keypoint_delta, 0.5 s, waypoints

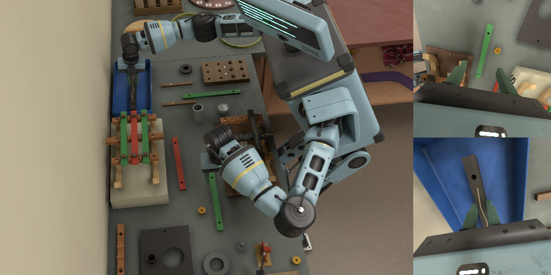R -340 1438 1500, -6 100 0, 99 6 8, 21. L 21 1290 885, 1 100 0, -99 1 -11, 66. Base. Camera 1459, -1 77 64, 100 2 0

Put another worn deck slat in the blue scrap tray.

R500503500521502502479500498 L500500500
